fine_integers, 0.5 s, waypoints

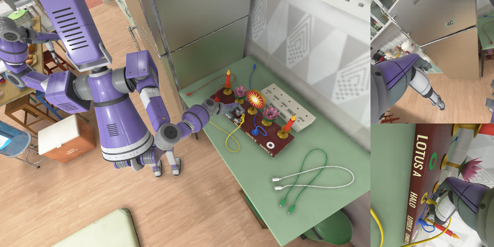R -67 -648 61, -63 -65 -42, 77 -62 -18, 3, tips 18 34 106, 18 58 108, 6 45 63, -10 43 56. L 267 217 429, 0 0 -100, -82 57 0, 96, tips 15 12 123, 21 -106 124, 4 -106 125, -13 -107 122. Base. Camera -556 -434 924, 51 11 -85, -8 -98 -17
-6701,-64770,6102,21109,11660,-14623,259,1831,3380,10600,1837,5791,10758,642,4487,6257,-999,4279,5556,26738,21733,42916,14556,-27840,74,9600,1507,1205,12306,2107,-10569,12422,401,-10622,12529,-1250,-10689,12155,0,0,0

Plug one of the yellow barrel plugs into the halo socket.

-6687,-64786,5423,21110,11656,-14614,0,1958,3985,10346,1986,5091,10406,644,4489,6249,-997,4283,5549,26734,21735,42918,14555,-27844,75,9600,1507,1206,12307,2107,-10569,12422,400,-10622,12529,-1250,-10689,12155,2,-5,1
